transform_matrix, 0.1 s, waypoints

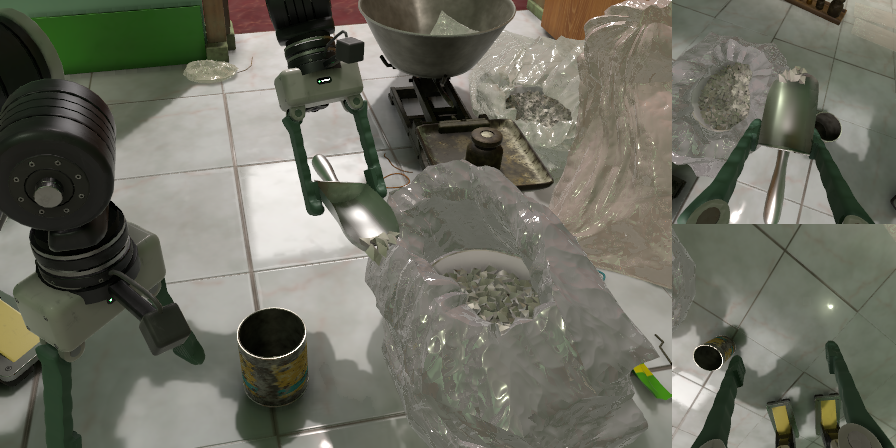R 433 24 239, 0 0 -100, 0 -100 0, 124. L 410 395 222, 51 -34 -79, -56 -83 0, 67. Camera 783 -181 719, -44 65 -62, 83 55 0
right matrix: 1.000 0.000 0.000 0.433 0.000 -1.000 0.001 0.024 0.000 -0.001 -1.000 0.239; gripper: 0.124
left matrix: 0.656 -0.557 0.509 0.410 -0.440 -0.830 -0.342 0.395 0.614 0.001 -0.790 0.222; gripper: 0.067

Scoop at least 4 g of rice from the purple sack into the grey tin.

right matrix: 1.000 0.000 0.000 0.433 0.000 -1.000 0.000 0.024 0.000 0.000 -1.000 0.239
left matrix: 0.643 -0.579 0.501 0.352 -0.454 -0.815 -0.360 0.350 0.617 0.003 -0.787 0.191; gripper: 0.060
